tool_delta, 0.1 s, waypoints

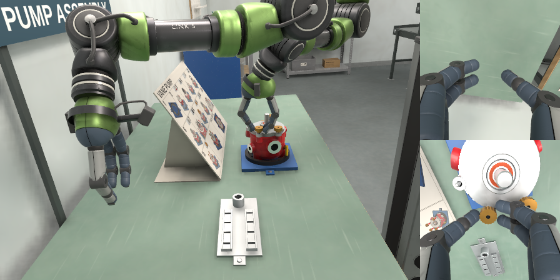R 111 342 818, 1 100 0, 97 -1 -23, 21, tips 0 -22 145, 12 16 146, -12 17 146. L -180 266 431, 0 100 0, 2 0 -100, 30, tips 0 24 145, 12 -23 147, -12 -23 146. Base. Camera 1319, -4 41 91, 100 9 0

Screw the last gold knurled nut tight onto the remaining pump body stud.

R499498499502499451501t500501500i500500500m500499499 L500500500500500499500t500500500i500500500m500500500 B500500500
